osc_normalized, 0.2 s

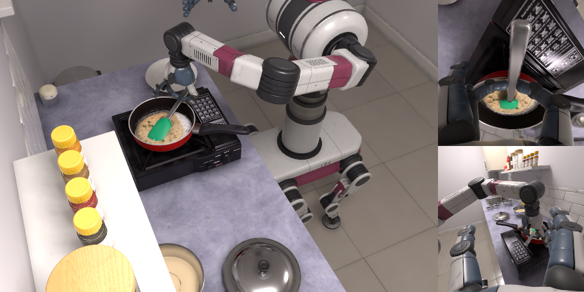R 407 -88 378, 40 91 -7, 92 -40 0, 126, tips 0 -75 145, 23 74 147, 0 74 147, -23 74 147. L 571 45 162, 9 1 -100, -58 81 -5, 11, tips 0 17 129, 23 -78 145, 0 -11 131, -23 -78 145. Camera 867 1054 1176, -25 -59 -77, -92 40 0

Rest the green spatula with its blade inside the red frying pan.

[0.000, 0.000, 0.000, 0.000, 0.000, 0.000, -1.00, 0.000, 0.000, 0.000, 0.000, 0.000, 0.000, 0.000, 0.000, 0.000, 0.000, 0.000, 0.000, -0.001, -0.001, 0.007, 0.000, 0.000, 0.000, 0.89, 0.000, 0.094, 0.050, 0.000, 0.000, 0.000, 0.000, -0.137, 0.088, 0.000, 0.000, 0.000]
